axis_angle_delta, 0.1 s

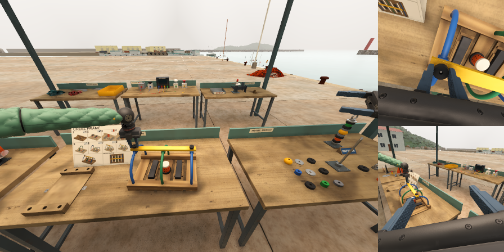R 585 -656 578, 63 77 -7, 76 -60 26, 110. L 784 288 242, 0 0 -100, 1 -100 0, 29. Base. Head -4 31. Camera 151 -10 755, 85 -6 -52, -7 -100 0

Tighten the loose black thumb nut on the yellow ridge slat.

right position: 0.0 0.0 0.0
left position: 0.0 0.0 0.0; rotation: -0.01 -0.01 -1.00 28.9; gripper: 0.0
base: 0.0 0.0 0.0
head: 0.1 0.0
